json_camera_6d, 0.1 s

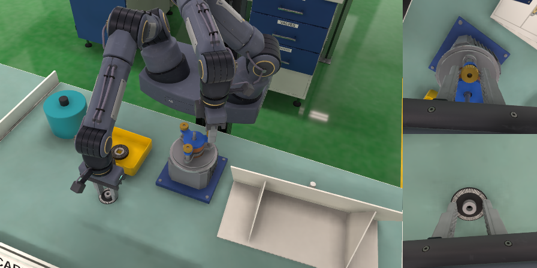R -267 167 1044, -4 66 75, -94 -29 20, 36. L 25 -2 997, -4 67 74, 15 74 -66, 31. Base. Camera 916, 4 -67 -74
{"right": {"position": [-0.267, 0.167, 1.044], "rotation": [-0.350, 0.690, -0.634, -0.936, -0.288, 0.203], "gripper": 0.036}, "left": {"position": [0.025, -0.002, 0.997], "rotation": [0.987, -0.085, 0.135, 0.153, 0.738, -0.657], "gripper": 0.031}, "base": [0.000, 0.000, 0.000]}

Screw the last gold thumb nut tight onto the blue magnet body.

{"right": {"position": [-0.267, 0.167, 1.044], "rotation": [-0.350, 0.690, -0.633, -0.936, -0.288, 0.203], "gripper": 0.036}, "left": {"position": [0.026, -0.003, 0.997], "rotation": [0.939, -0.223, 0.263, 0.341, 0.709, -0.617], "gripper": 0.031}, "base": [0.000, 0.000, 0.000]}
